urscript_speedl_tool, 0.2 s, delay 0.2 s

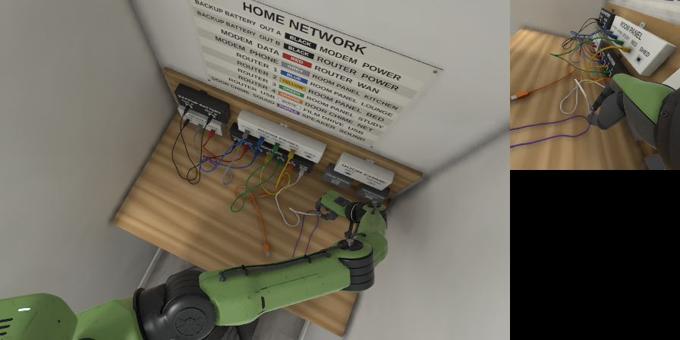R 218 1149 224, -22 97 -13, -59 -2 81, 3, tips 16 34 124, 16 60 125, 7 45 63, -10 43 55. Base. Camera 2063, -1 95 31, 100 1 0

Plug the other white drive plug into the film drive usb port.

speedl(in_tool([-0.081, 0.002, 0.023, -0.29, -0.75, -0.48]), a=5)
rq_move(255)
set_thumb([0.000, 0.000, 0.000])
set_index([0.000, 0.000, 0.000])
set_middle([0.000, 0.000, 0.000])
set_ring([0.000, 0.000, 0.000])
set_base([0.000, 0.000, 0.00])
